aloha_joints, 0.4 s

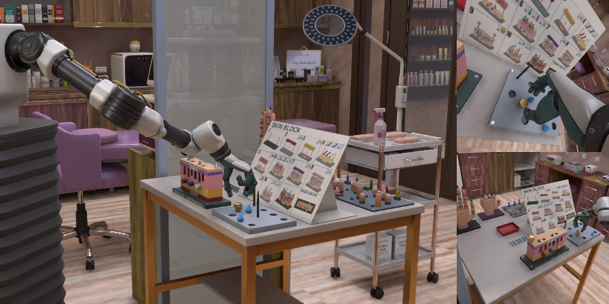R joints -21 64 81 31 -41 62, 337 -671 81, 0 0 -100, 67 -74 0, 37, tips 15 21 124, 23 72 126, 6 72 125, -10 40 66, -22 39 59. Torso joints 438. Base. Camera -1438 -1453 588, 89 41 -19, 42 -91 0
[-0.366, 1.113, 1.415, 0.542, -0.707, 1.074, 0.38, 0.015, 0.021, 0.124, 0.023, 0.072, 0.126, 0.006, 0.072, 0.125, -0.010, 0.040, 0.066, -0.022, 0.039, 0.059, 0.438, 0.000, 0.000, 0.000]

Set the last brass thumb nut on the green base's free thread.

[-0.321, 1.063, 1.380, 0.531, -0.706, 1.012, 0.38, 0.014, 0.020, 0.124, 0.023, 0.072, 0.126, 0.007, 0.072, 0.125, -0.010, 0.040, 0.067, -0.021, 0.039, 0.059, 0.438, 0.000, 0.000, 0.000]
